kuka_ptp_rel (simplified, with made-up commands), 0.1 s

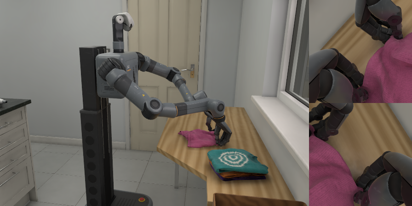R joints 48 14 -42 64 38 -74 11, 646 -46 20, -28 -17 -95, 81 48 -33, 0, tips 17 45 121, 25 59 125, 6 51 123, -13 50 121. L joints 55 47 -79 98 36 -54 67, 606 81 33, -9 1 -100, -97 20 9, 0, tips 18 -43 121, 25 -59 126, 6 -59 125, -13 -50 121. Torso joints 679. Base. Camera 626 -1461 614, -23 94 -26, 97 24 0

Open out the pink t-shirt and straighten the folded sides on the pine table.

R: PTP_REL {A1 -0.77, A2 0.53, A3 0.23, A4 1.59, A5 -0.50, A6 0.32, A7 0.34}
L: PTP_REL {A1 0.31, A2 0.03, A3 0.07, A4 -0.08, A5 1.20, A6 -0.29, A7 -0.61}
